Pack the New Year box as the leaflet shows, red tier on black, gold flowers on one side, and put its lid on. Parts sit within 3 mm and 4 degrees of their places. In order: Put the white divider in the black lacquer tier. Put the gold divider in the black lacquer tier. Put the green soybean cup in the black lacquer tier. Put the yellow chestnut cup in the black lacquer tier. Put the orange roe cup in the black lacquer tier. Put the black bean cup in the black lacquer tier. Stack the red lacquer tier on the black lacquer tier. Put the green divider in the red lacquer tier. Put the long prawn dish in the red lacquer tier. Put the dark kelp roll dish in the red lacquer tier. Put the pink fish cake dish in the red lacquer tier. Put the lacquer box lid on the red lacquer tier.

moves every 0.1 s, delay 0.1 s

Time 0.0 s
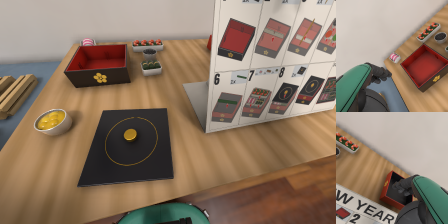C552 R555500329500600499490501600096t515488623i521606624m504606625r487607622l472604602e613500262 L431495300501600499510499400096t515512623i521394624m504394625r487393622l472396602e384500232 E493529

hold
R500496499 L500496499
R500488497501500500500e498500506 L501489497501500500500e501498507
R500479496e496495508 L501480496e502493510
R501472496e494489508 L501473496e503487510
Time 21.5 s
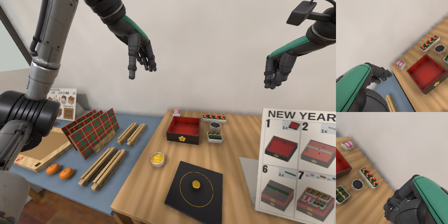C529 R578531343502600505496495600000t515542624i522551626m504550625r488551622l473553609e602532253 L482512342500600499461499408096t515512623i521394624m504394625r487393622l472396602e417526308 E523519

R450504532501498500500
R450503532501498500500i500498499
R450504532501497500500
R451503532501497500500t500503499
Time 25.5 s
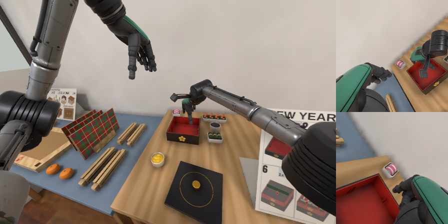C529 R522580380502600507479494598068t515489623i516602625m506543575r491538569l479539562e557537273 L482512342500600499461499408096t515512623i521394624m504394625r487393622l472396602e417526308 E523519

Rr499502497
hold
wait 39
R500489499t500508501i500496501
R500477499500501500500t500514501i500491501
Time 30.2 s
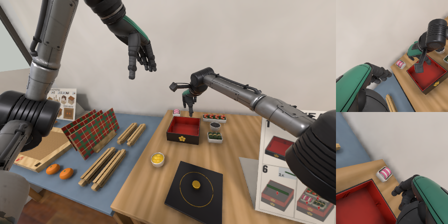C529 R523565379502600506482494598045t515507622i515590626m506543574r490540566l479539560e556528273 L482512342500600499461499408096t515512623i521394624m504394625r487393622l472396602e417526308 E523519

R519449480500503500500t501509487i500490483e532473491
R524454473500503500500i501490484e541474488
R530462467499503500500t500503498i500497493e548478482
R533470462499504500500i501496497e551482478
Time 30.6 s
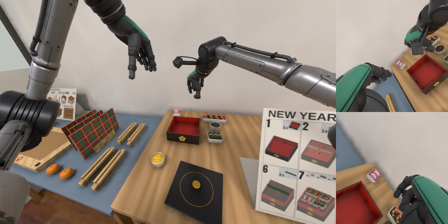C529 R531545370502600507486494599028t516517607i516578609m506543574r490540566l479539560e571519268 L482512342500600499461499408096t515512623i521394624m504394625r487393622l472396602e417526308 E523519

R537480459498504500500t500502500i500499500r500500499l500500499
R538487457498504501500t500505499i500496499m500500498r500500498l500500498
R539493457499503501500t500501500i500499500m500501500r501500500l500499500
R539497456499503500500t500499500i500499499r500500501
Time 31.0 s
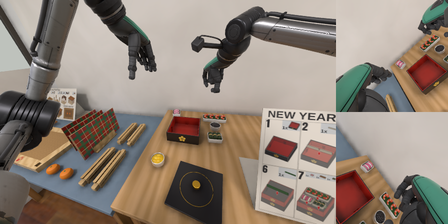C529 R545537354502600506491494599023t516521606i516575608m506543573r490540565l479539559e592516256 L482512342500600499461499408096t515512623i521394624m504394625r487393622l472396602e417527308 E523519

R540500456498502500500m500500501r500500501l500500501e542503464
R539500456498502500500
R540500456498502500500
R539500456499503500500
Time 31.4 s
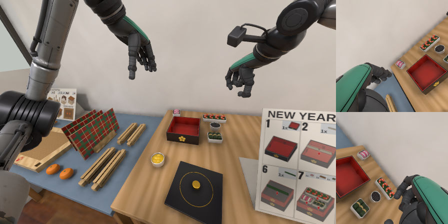C529 R559537339503600506494494600025t516519606i516575608m506544574r490540566l478539560e605517245 L482512342500600499461499408096t515512623i521394624m504394625r487393622l472396602e417527308 E523519

R540500456499503500500
R539500456499503501500e525508455
R540500456498502501500e520508453
R540499456498502500500e517507452
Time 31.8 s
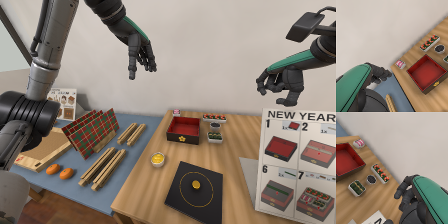C529 R574537322503600506498495600025t516519606i516575607m506543574r490540566l478539560e616521228 L482512342500600499461499408096t515512623i521394624m504394625r487393622l472396602e417527308 E523519

R540500456498502500500
R540499457499503500500
R541499458499503500500
R543500459499503500500
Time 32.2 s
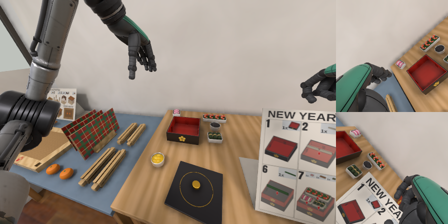C529 R592536302503600505502495600025t516519606i516575607m506543574r490540566l478539560e623526204 L482512342500600499461499408096t515512623i521394624m504394625r487393622l472396602e417527308 E523519

R544499460499502500500
R545500462499502500500
R547499465499503500500
R548499466499503500500
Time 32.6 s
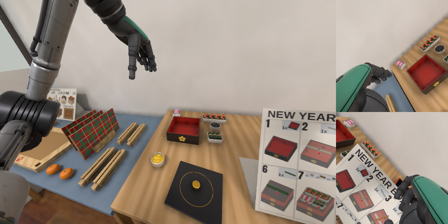C529 R609536286503600504506496600025t516519606i516575607m506543574r490540566l478539560e622532187 L482512342500600499461499408096t515512623i521394624m504394625r487393622l472396602e417527309 E523519

R549499468499503500500
R550499469499503500500
R550499469
R550499469499502500500
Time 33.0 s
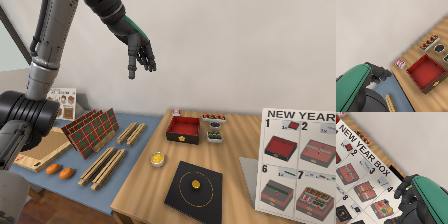C529 R629535274502600503510497599025t516519606i516575607m506543574r490540566l478539560e620534177 L482512342500600499461499408096t515512623i521394624m504394625r487393622l472396602e417527309 E523519

R549499470499503500500
R549499470500503499500
R550499469500503499500
R550499469499503499500
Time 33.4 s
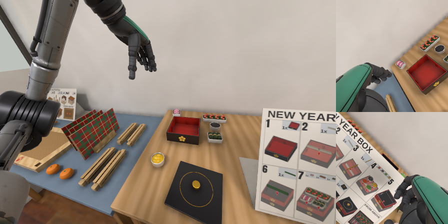C529 R646535263502600503512497599025t516519606i516575607m506543574r490540566l478539560e619535173 L482512342500600499461499408096t515512623i521394624m504394625r487393622l472396602e417527308 E523519

R550499470499503500500
R550499470499503500500
R550499470500503499500
R549498470500503499500
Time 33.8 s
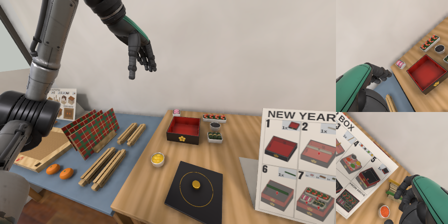C529 R666535250502600502516498599025t516519606i516575607m506543574r490540566l478539560e619535174 L482512342500600499461499408096t515512623i521394624m504394625r487393622l472396602e417527308 E523519

R550499469499503499500
R550500470499503499500
R549506471499503499500e505485528
R547514472499504499500e504481529
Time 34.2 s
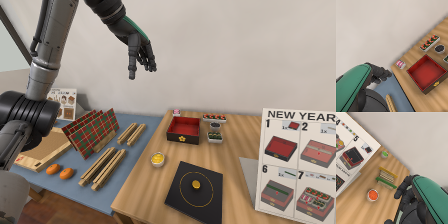C529 R688535237502600502520497598025t516519606i516575607m506543574r490540566l478539560e622531184 L482512342500600499461499408096t515512623i521394624m504394625r487393622l472396602e417526308 E523519

R540526476499504499500e502485522
R532539480499504499500
R521548488499503499500
R512554493499503499500
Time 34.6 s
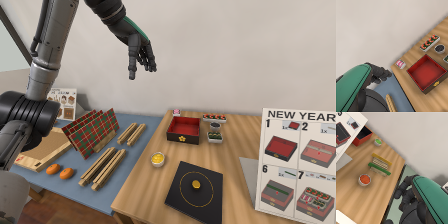C529 R702545228502600502524498597025t516519606i516575607m506543574r490540566l478539560e622527191 L482512342500600499461499408096t515512623i521394624m504394625r487393622l472396602e417527308 E523519

R505557497499503499500
R501557499500503499500
R499557500501503500500
R499557501501503500500
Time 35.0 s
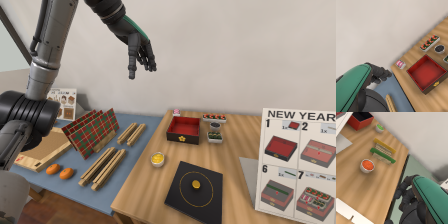C529 R705567226503600500528499596025t516519606i516575607m506543574r490540566l478539560e621536182 L482512342500600499461499408096t515512623i521394624m504394625r487393622l472396602e417526309 E523519

R499556501500503500500
R499552501500502500500
R499541501501502500500
R500528501
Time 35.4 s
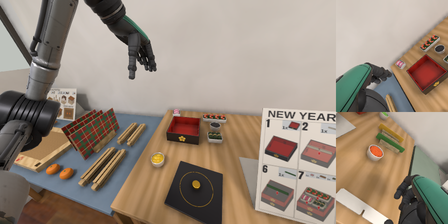C529 R705591226502600500532500595025t516519606i516575607m506543574r490540566l478539560e620539177 L482512342500600499461499408096t515512623i521394624m504394625r487393622l472396602e417526308 E523519

R499514500500501500500
hold
hold
hold
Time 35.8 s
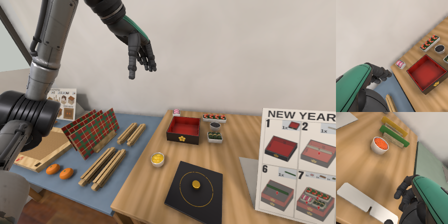C529 R705597226502600500533499594025t516519606i516575607m506543574r490540566l478539560e620539177 L482512342500600499461499408096t515512623i521394624m504394625r487393622l472396602e417526308 E523519

R500505502501500500500
R499512503
R498519502502500501500
R498520502
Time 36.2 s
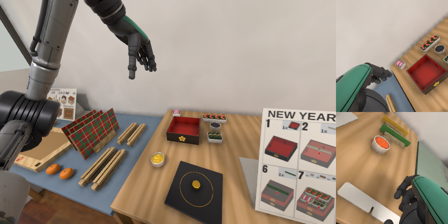C529 R704600227502600501533499594025t516519606i516575607m506543574r490540566l478539560e620540177 L482512342500600499461499408096t515512623i521394624m504394625r487393622l472396602e417526308 E523519

R499518501
R499513501
R500507500
R500502500
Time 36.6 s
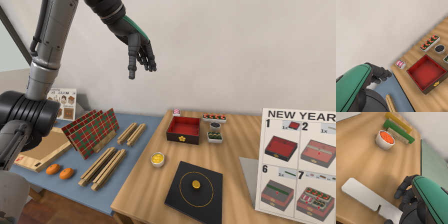C529 R704607227501600502533498594025t516519606i516575607m506543574r490540566l478539560e621541179 L482512342500600499461499408096t515512623i521394624m504394625r487393622l472396602e417526308 E523519

R500500500
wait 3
R500501500
R500503500
R500504499
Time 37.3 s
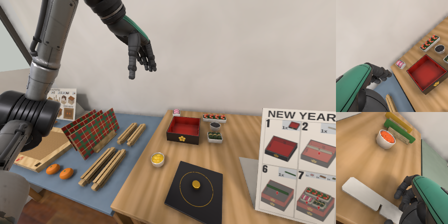C529 R704607227501600502533497594025t516519606i516575607m506543574r490540566l478539560e621541179 L482512342500600499461499408096t515512623i521394624m504394625r487393622l472396602e417526309 E523519

R500503499
R500503499500499499500
R499503500
R499503500
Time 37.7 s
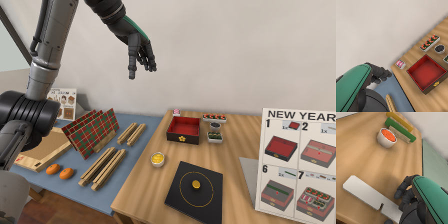C529 R704608227502600502532497595025t516519606i516575607m506543574r490540566l478539560e621541179 L482512342500600499461499408096t515512623i521394624m504394625r487393622l472396602e417526308 E523519

R500502499
hold
R500501500
R500500500
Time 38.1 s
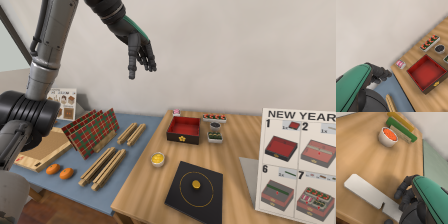C529 R704609227502600502532497595025t516519606i516575607m506543574r490540566l478539560e621542179 L482512342500600499461499408096t515512623i521394624m504394625r487393622l472396602e417526308 E523519

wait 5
Rt500499501
hold
hold
R500501500
hold
hold
Rt501504500i501495500
hold
Ri501495500
Rt500503500i500495500
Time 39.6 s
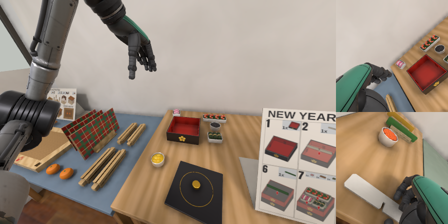C529 R704609227502600502532497595021t517521606i517571607m506543574r490540566l478539560e621542179 L482512342500600499461499408096t515512623i521394624m504394625r487393622l472396602e417526309 E523519

Rt500502500i500495500
Rt500503500i500495500
Rt501503500i501495500
Rt501504500i500499500
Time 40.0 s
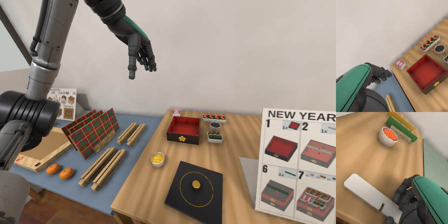C529 R704609227502600502532497595015t517524607i518565608m506543574r490540566l478539560e621542179 L482512342500600499461499408096t515512623i521394624m504394625r487393622l472396602e417526309 E523519

Rt500501500i500498499r500500499l501500499
Rt500503499i500496498m500500497r500500497l501500497
hold
Rt500504499i501495498m500500497r500500497l501500497
Rm500500497r500500497l500500497
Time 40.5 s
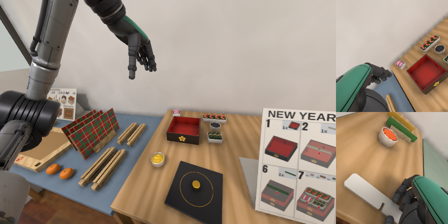C529 R704609227502600502532497595014t517525607i517566608m506543571r490540563l479539557e621542179 L482512342500600499461499408096t515512623i521394624m504394625r487393622l472396602e417526309 E523519

hold
Rm500500497r500500497l500500498
R500500500
R500497500m500500497r500501498l500501498
R500494500
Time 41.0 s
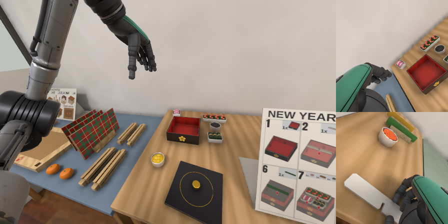C529 R704609227502600502532497595014t517525607i517566608m506543567r490540559l479539554e621541179 L482512342500600499461499408096t515512623i521394624m504394625r487393622l472396602e417527309 E523519

R500491500
R500489500t500503498m500501499r500501499l500501499
R500489500
R500489500
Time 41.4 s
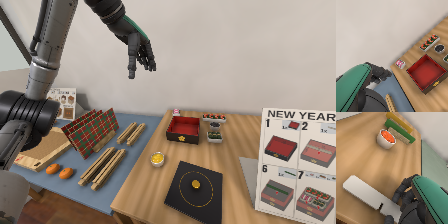C529 R704606227502600502532497595014t517526607i518566608m506544565r490541558l478541552e620541178 L482512342500600499461499408096t515512623i521394624m504394625r487393622l472396602e417526309 E523519

R500490500
R500489500
R500490500r499501499
R499490500
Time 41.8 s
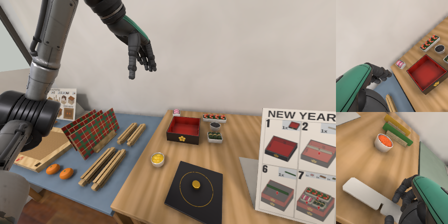C529 R704602227502600502532497595015t517526607i518566608m506544565r490541558l478541552e620540177 L482512342500600499461499408096t515512623i521394624m504394625r487393622l472396602e417526308 E523519

R499493500
hold
hold
hold
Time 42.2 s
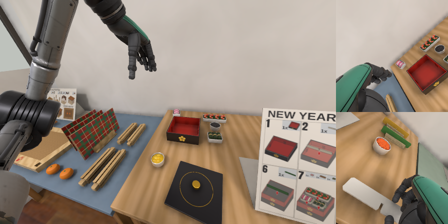C529 R704599227502600502532497595015t517526607i518566608m506544565r490542557l478541552e620539176 L482512342500600499461499408096t515512623i521394624m504394625r487393622l472396602e417526308 E523519

hold
R500490500 L508502496505500499500t500498501i500502501m500502500r500502500l500501501e496500498
R497479501499500501500 L518505491510500498500t500493501i500507501m500508500r500508500l500505503e491497495
R489466505498500502500 L527507486515500497500t500489501i500511501m500512500r500512500l500508504e489496494
R478462509497499502500 L530509484517501496500t500488500i500513500m500512500r500512500l500508504e492496495
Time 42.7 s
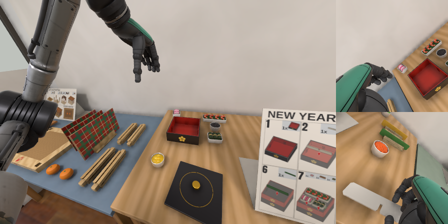C529 R703595227501600501532498595014t517526607i518566608m506544565r490542557l478541552e620539176 L487514341502600508461508408093t515507624i521400626m504399625r488399622l472399604e416526308 E523519

R466464515497499502500 L533510483519501495500t500488500i500511500m500512500r500512500l501508504
R456472519496499503500 L534510483519501495500t500488500i500511500m500512500r500512500l501508503
R451479522496499504500 L534510483519500495500t500486500i500512500m500512500r500512500l501511502
R450482522496499504500 L534511484519500496500t500487500i500512500m500512500r500512500l500512500
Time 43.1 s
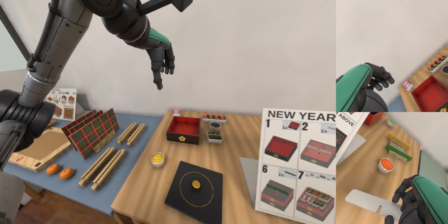C529 R689581233499600496531504595014t517526607i518566608m506544565r490542557l478541552e616536167 L500517335508594533462534414062t515492624i521415626m504415625r488415622l473411609e415526307 E523519

R450482521496499503500 L534512484519500496500t500489500i500512500m500512500r500512500
R449482521497499503500e494498490 L535511484519501496500t500491500i500512500m500512500r500512500l499509499
R449482522497499503500 L534511484519501495500t500491500i500505500m500507500r500507500l499511500e524499509
R449482523497499504500 L534512484519501495500t500493500i500506500m500505500r500505500l500506500
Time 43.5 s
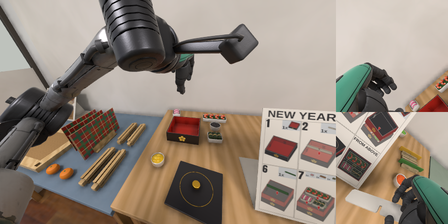C529 R666573243495599491530510595014t517526607i518566608m506544565r490542557l478541552e611533159 L516522329513580559465560428030t515477624i521431626m504431625r488431622l472427609e425526312 E523519

R450481522497499504500 L534512484519500496500t500497500m500504500r500503500l500505500
R450482522497499504500 L534512484519500496500t500501500i500502500m500501500
R450482522496499503500 L534512484519500496500t500495499i500503499m500502499
R449482522496499503500 L533512484519501496500t500498500i500501500m500501500
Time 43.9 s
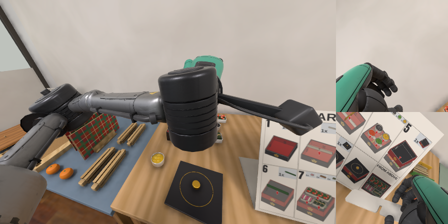C529 R646566251491599486528516595014t517526607i518566608m506544565r490542557l478541552e612532160 L529526323517560578469578446024t515473624i521435625m504434625r488434622l472431609e440526315 E523519

R450482522497499503500 L528510487516501496500t500497500i500502500m500501500
R450482523497498504500 L521507491512501497500t500501500i500499500
R451482525496498504500 L511504495507500498500
R452481528496499503500
